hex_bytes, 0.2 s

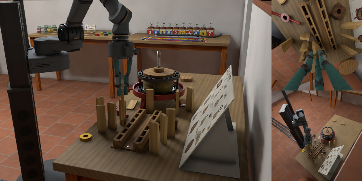R -64 373 1086, -1 99 -17, 100 1 0, 19. Base. Camera 556, -1 32 95, 100 2 0

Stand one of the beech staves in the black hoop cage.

9389D16717828444F6EF3800800800
